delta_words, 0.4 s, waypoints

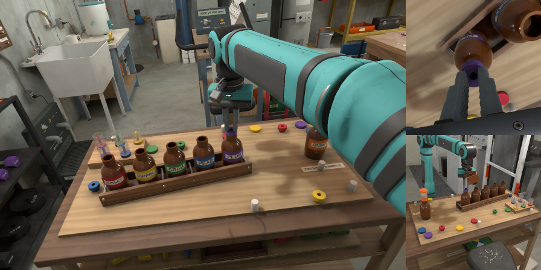R 47 383 600, 0 100 1, -97 0 24, 13. Camera 553, -5 56 83, 100 8 0

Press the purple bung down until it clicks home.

R down 4 tipnear 1 close 1
